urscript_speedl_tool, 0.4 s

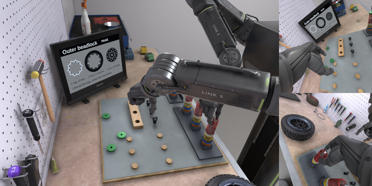R 260 446 505, 11 99 -13, -75 0 -66, 16, tips 12 19 104, 13 58 105, 5 37 54, -8 35 48, -18 35 44. L 30 387 494, 12 99 12, 67 0 -74, 31, tips 12 -9 104, 12 -70 105, 5 -37 62, -8 -33 55, -18 -33 50. Base. Camera 601, 2 57 82, 100 -3 0

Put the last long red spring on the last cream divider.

speedl(in_tool([-0.028, 0.012, -0.052, 0.00, 0.00, 0.00]), a=5) # right
rq_move(187) # right
set_thumb([0.000, -0.014, 0.000]) # right
set_index([0.000, 0.015, 0.000]) # right
set_middle([0.000, 0.000, 0.000]) # right
set_ring([0.000, 0.000, 0.000]) # right
set_little([0.000, 0.000, 0.000]) # right
speedl(in_tool([-0.128, -0.084, 0.163, 0.13, -0.12, -0.65]), a=5) # left
rq_move(153) # left
set_thumb([0.000, 0.000, 0.000]) # left
set_index([0.000, 0.000, 0.000]) # left
set_middle([0.000, 0.000, 0.000]) # left
set_ring([0.000, 0.000, 0.000]) # left
set_little([0.000, 0.000, 0.000]) # left
set_base([0.000, 0.000, 0.000])
